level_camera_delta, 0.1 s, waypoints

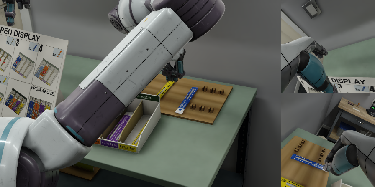R 63 728 1299, 9 98 15, 89 -1 -46, 0, tips 22 49 154, 25 66 156, 9 55 93. L -420 531 1417, 0 100 0, -9 0 -100, 119, tips 22 14 152, 30 -130 154, 6 -130 154. Base. Camera 852, -3 52 86, 100 5 0

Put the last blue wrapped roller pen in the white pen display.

R550521549529500487501t500504499i501495499m500499496 L499500500 B500501500
